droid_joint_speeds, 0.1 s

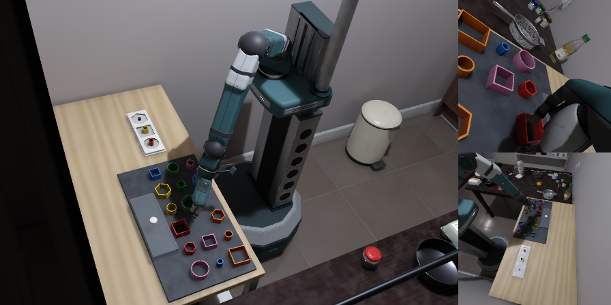R joints -38 53 98 -8 -16, 541 384 883, 13 -11 -98, 63 78 0, 22, tips 15 21 124, 15 73 126, 7 43 74. Torso joints 721. Base. Camera 1026 1269 2287, -37 -57 -73, -89 43 12

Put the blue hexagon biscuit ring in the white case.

[-0.32, 0.33, -0.77, 0.45, -0.05, 0.78, 0.000, 0.000, 0.000, 0.000, 0.000, 0.000, 0.000, 0.000, 0.000, 0.000, 0.000, 0.000, 0.00]
